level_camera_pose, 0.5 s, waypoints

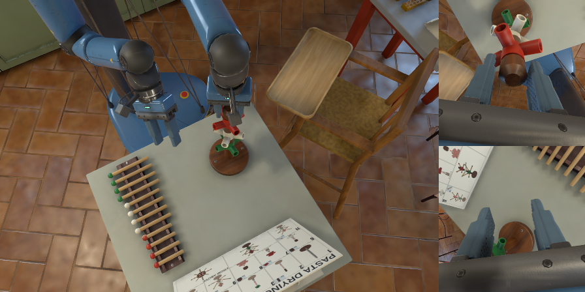R -158 800 345, 20 79 -58, -88 41 24, 48. L 4 735 390, 0 100 0, -100 0 7, 40. Base. Camera 1859, -3 93 38, 100 3 0
R460700336520579442412541524048 L501684348500600500400500507040 B500500500

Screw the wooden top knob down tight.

R461700336 L501684348500600500401500488021
